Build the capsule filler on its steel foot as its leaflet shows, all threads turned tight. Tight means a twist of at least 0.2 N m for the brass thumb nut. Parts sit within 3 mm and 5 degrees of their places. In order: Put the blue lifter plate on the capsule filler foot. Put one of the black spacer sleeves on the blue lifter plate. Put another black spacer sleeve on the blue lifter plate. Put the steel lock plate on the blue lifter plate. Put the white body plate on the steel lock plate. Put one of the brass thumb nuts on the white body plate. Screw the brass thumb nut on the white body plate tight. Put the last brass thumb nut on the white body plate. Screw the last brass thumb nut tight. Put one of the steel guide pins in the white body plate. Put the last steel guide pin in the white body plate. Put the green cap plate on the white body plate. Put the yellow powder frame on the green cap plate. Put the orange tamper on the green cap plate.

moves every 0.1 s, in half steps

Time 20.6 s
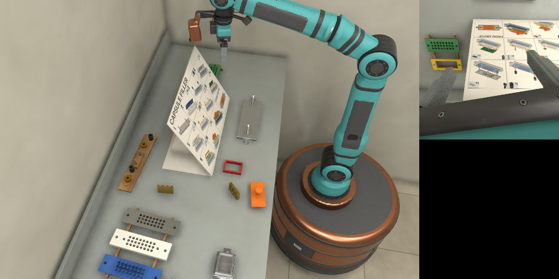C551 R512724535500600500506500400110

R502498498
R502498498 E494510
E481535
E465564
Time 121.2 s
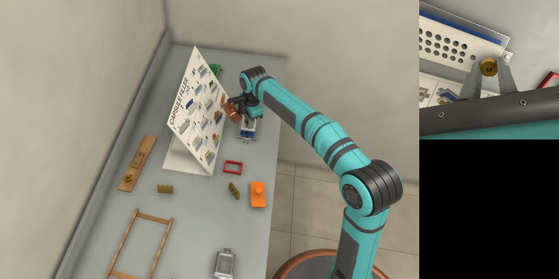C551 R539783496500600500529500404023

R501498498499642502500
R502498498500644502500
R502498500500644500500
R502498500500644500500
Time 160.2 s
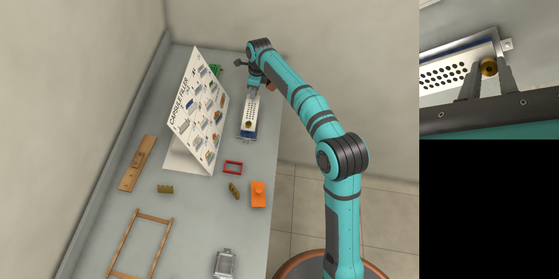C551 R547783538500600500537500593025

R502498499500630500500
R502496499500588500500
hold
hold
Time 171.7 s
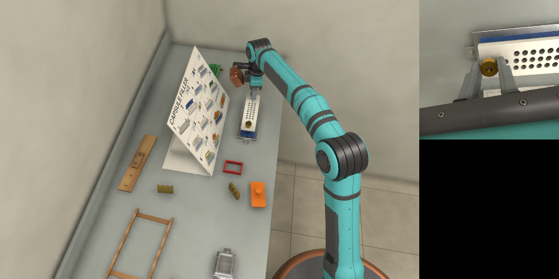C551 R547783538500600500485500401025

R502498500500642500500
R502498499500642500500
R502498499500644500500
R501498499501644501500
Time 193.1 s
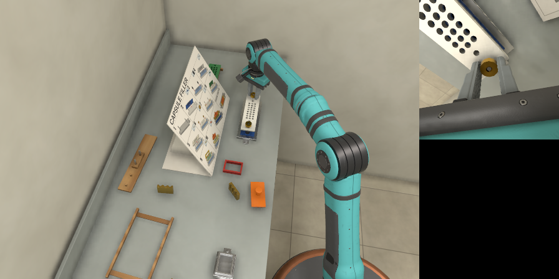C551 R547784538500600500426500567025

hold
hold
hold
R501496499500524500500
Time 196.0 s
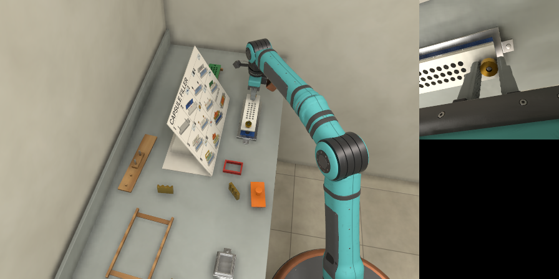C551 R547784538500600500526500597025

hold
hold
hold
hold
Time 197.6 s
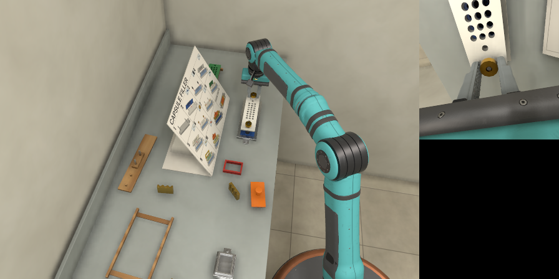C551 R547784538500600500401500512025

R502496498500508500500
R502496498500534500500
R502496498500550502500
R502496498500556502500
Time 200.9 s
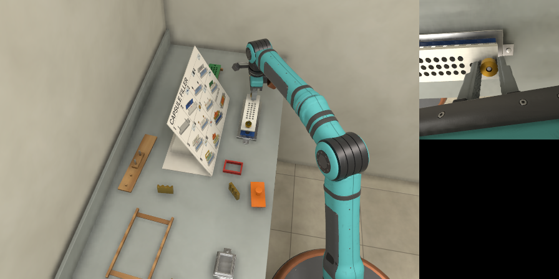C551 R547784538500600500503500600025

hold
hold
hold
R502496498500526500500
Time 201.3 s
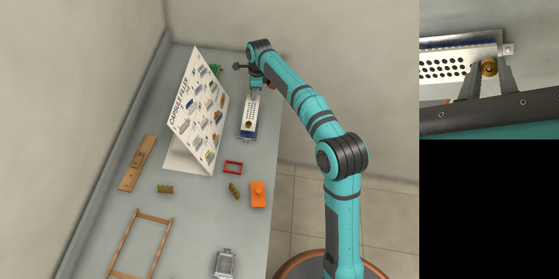C551 R547784538500600500506500600025

R502496498500548500500
R502496498500548500500
hold
hold
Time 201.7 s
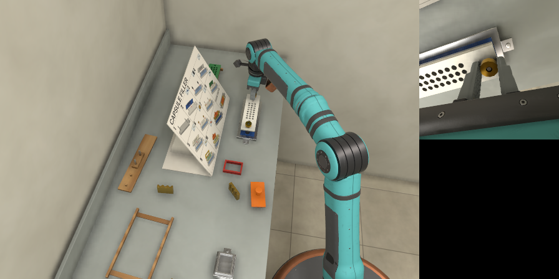C551 R547784538500600500528500596025

hold
hold
R502498499500462500510
R502498499500422500500
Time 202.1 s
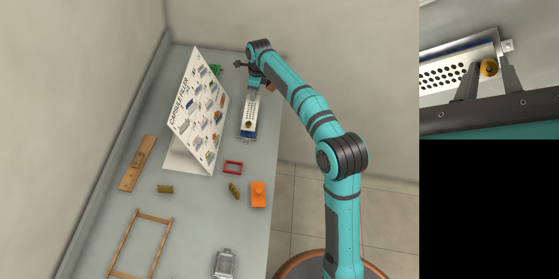C551 R547784538500600500519500598034

R502498500500390500500
R502496498500378500500
R502496498500376500500
R503496497500376500500
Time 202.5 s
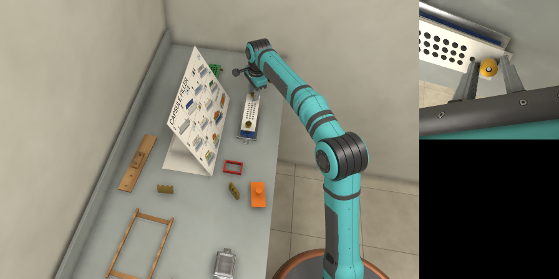C551 R547784538500600500453500588034

R503498497500376500500
R502498497502376501500
R501496499501374501500
R502496499501382502478
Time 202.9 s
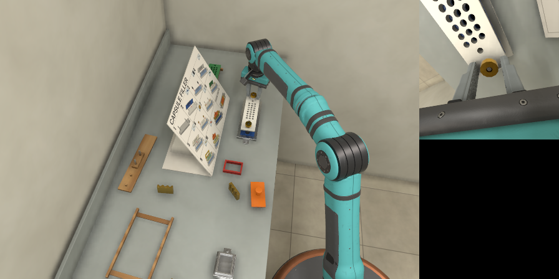C551 R547784538500600500406500535034

R502496499500418500500
R502498499500464500500
R502498498500508500500
R502498498500536500500
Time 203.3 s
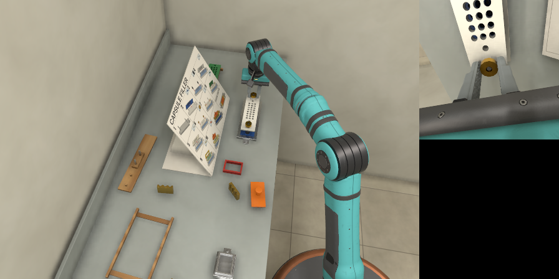C551 R547784538500600500401500515025

R502498498500550500500
R502498500500556500500
R502498499500556500500
R502498499500556500500
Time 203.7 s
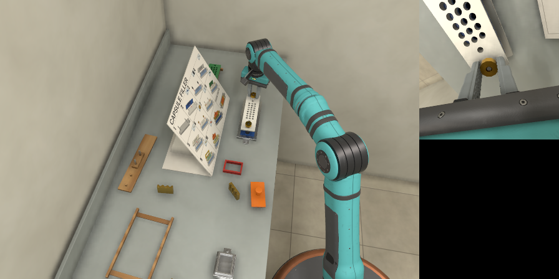C551 R547784538500600500411500545024

R501496497501556502500
R501496497501552502500
R501496497500540500500
hold
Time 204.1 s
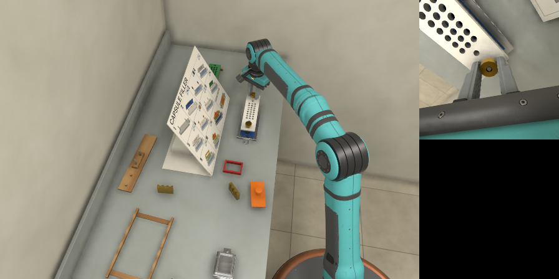C551 R547784538500600500426500567025

hold
hold
hold
R501496499501526501500
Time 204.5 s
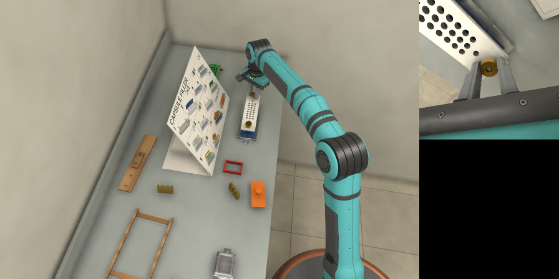C551 R547784538500600500427500568025

R501496499501544501500
R501496499501544501500
R503496500500526500500
hold
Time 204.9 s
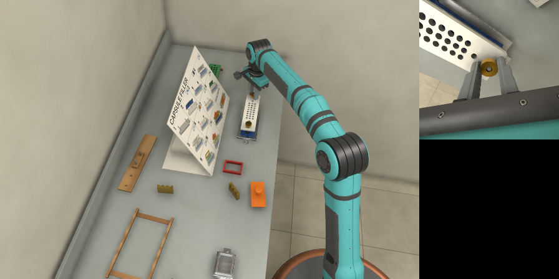C551 R547784538500600500443500582025

hold
hold
R501498498500542500500
R501498498500576500500
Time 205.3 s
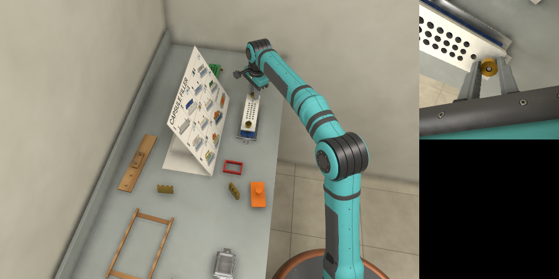C551 R547784538500600500447500585025

R501498498500574500500
R501496498500544500500
R503496499
hold
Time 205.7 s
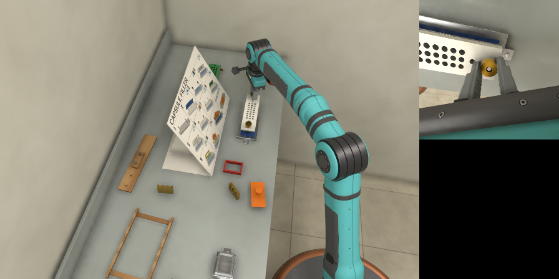C551 R547784538500600500476500597023

hold
hold
R502496499500502500512
hold
hold
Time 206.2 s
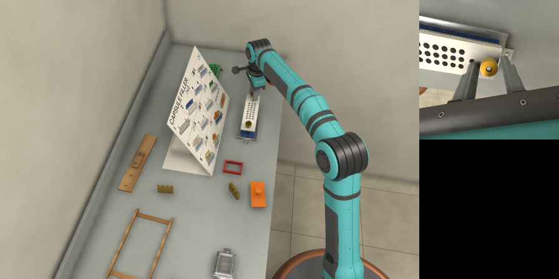C551 R547784538500600500477500597035

hold
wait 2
R500472492
R496446481502496500500
R488432448502484499500
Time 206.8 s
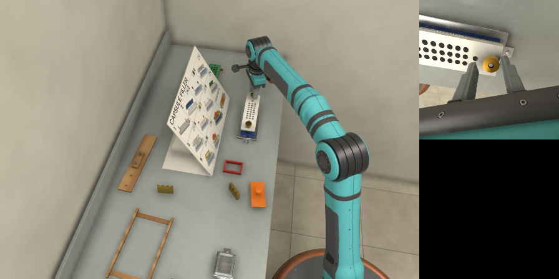C551 R547781537500600500476500597035

R478438412503474495500
R469454384502466492500
R465470370502462492500
R464484367503460492500
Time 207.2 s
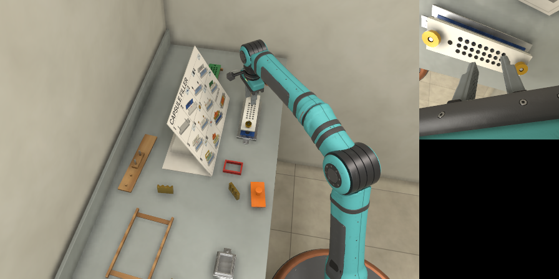C551 R541772518504600502458500591035

R463492364503460493500
R463496365504460493500
R463498365504460493500
R464500366504460493500
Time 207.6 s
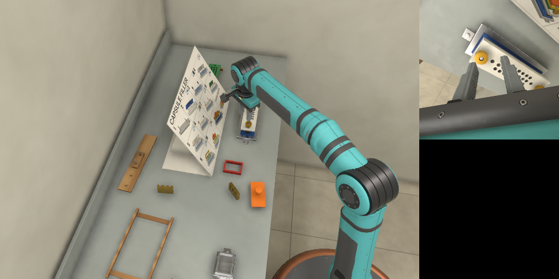C551 R536772499508600506440500580035

R462500364506460495500
R461500366507460495500
R459500365507460496500
R456500368506460495500
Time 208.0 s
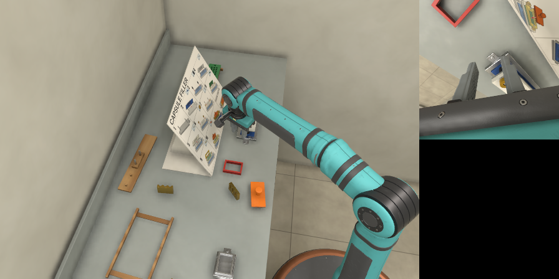C551 R529773476509599512423500564035

R453502370506460495500
R445500372506458495500
R438500376508458497500
R429500380508456498500
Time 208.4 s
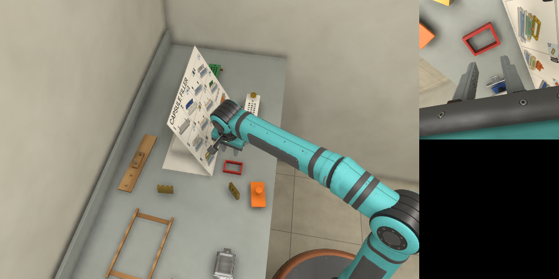C551 R518773453509598519409500541035

R421500385508456498500
R410498394508456499500
R401500401508456497500
R391500412508456500500
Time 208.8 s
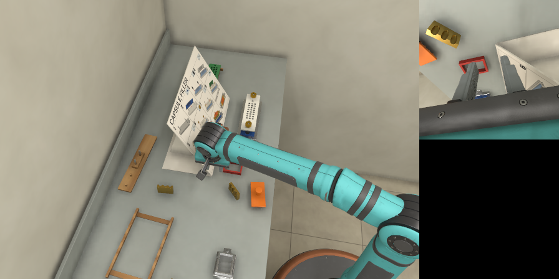C551 R503774435505597526401501517035

R382498422508456500500
R374498435508456501500
R368498448508458501500
R362498462508460502500
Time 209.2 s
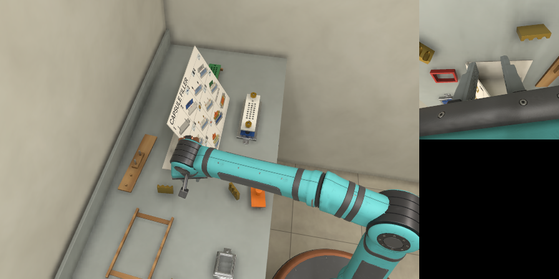C551 R482774425498595531400501492035

R359498477508460502497
R357496501508462503500
R360498524508466503500
R371498553507470504500
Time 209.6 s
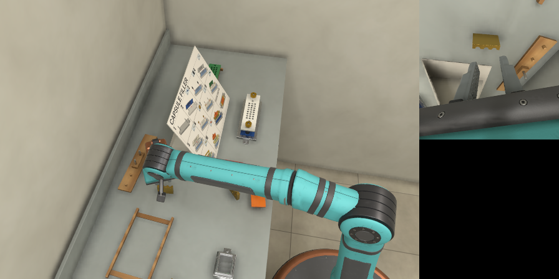C551 R459774425491594534404501471032

R387500579505476504495
R407500605503484503500
R427502620
R441504629
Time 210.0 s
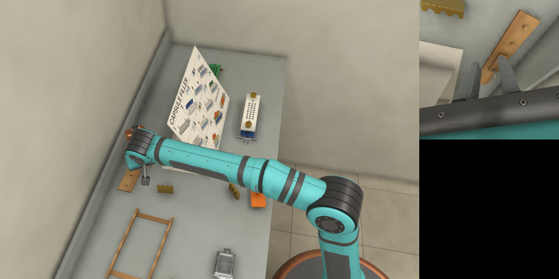C551 R444774442487593534407501463027

R452508631501500503495
R459520628
R464532615
R475542585
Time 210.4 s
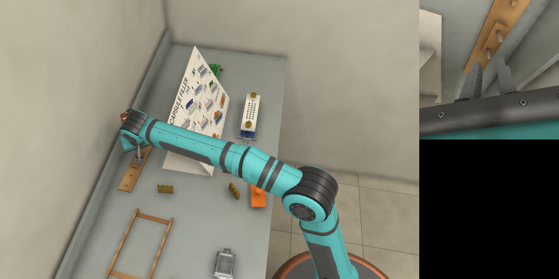C551 R436778462486593534407500463022

R486544550
R496532520
hold
hold
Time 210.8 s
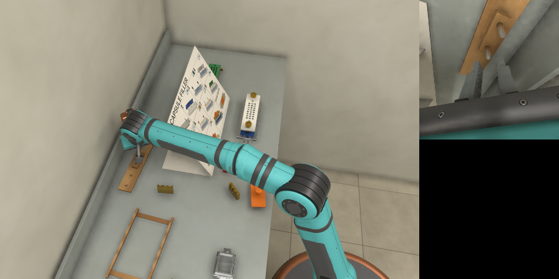C551 R435784467486593535407500463022

hold
hold
R501512498
R500528500
R500536500
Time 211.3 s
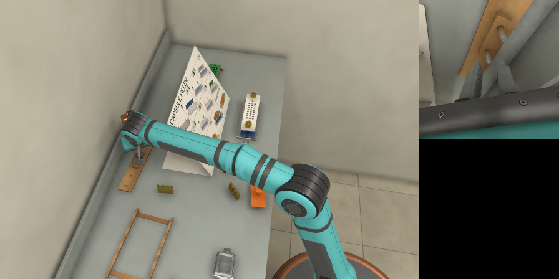C551 R435787467486593535407500463022

R502534501
R503522499
hold
hold
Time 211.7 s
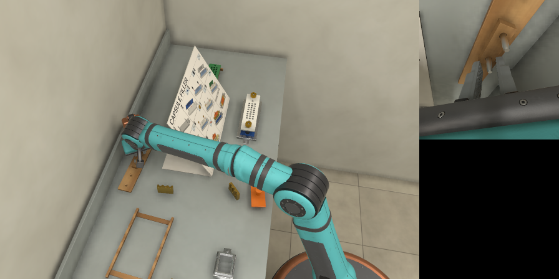C551 R435791467486593535407500463022

R501496498500500500478
hold
hold
hold
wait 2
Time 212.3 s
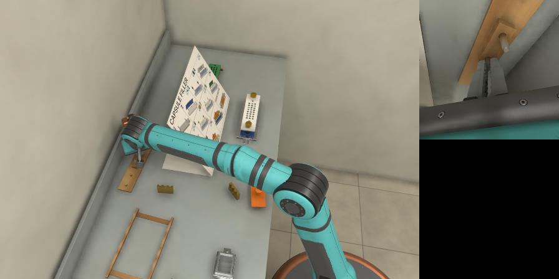C551 R435791467486593535407500463006

R503470499
R503440497
R509406482
R516394461
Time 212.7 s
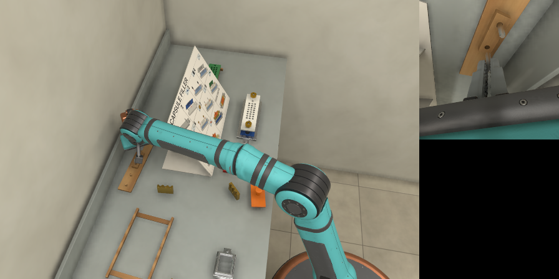C551 R435784467486593535407500463006

R526400429500502500500
R536420400500504500500
R543444381500506500500
R551460376500506500500
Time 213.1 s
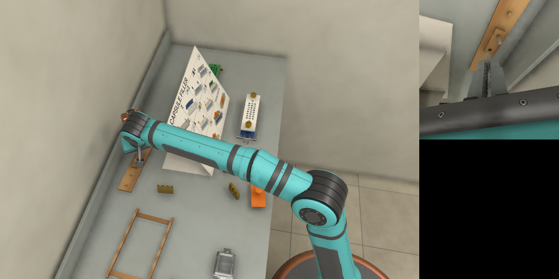C551 R441769450487593535406500465006

R562470378500508500500
R577474385500510500500
R598478405498514499500
R614482425498516499500
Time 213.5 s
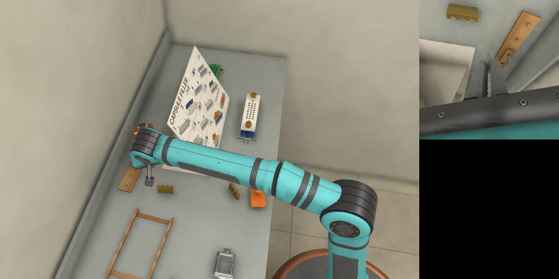C551 R454765432489593536404500471006

R630488455498518499500
R638492478498518499500
R640498502500520500500
R639500521500520500500
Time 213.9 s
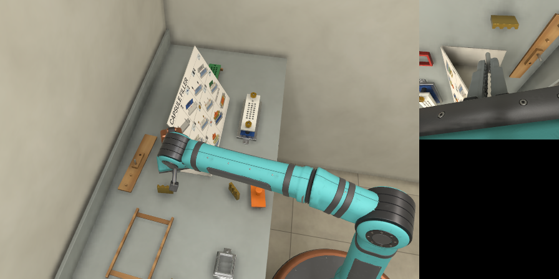C551 R476764429492593537402499481006

R635502540500518498500
R630502556500516498500
R623502571500518498500
R615502581500520500500
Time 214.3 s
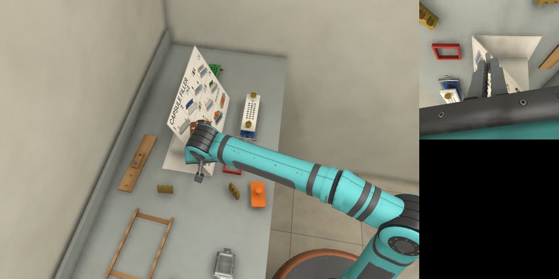C551 R495765437496593537401500490006

R607502592
R599502600
R593500607
R585500612
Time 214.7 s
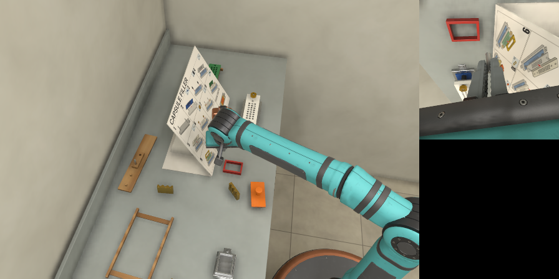C551 R513766455498593536400499496006

R579502615
R575502619
R573502621
R571502625
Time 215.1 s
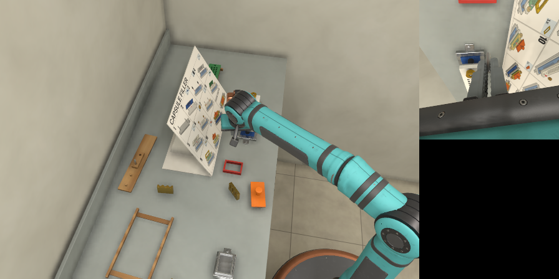C551 R525767475498593536400499496006

R569506625
R567512625
R563522619
R560532609
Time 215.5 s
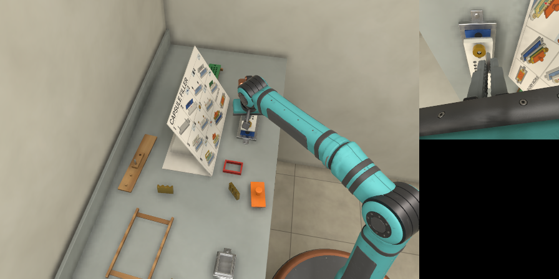C551 R535769493498593536400499496006

R545540580
R528542549
R513532521
hold
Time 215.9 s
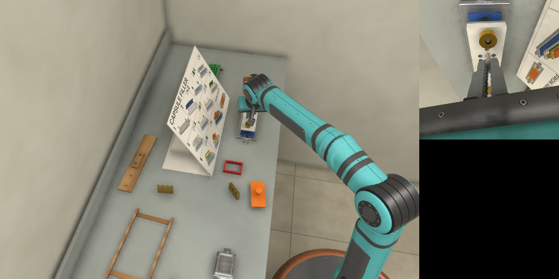C551 R541776503498593537400499496006

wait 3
R500498498
R502500496
R502504496
R502508498
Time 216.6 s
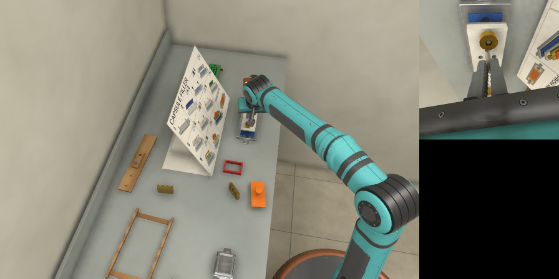C551 R541777503498593537400500496006

R502512498
R502514498
R502512498
R502512498
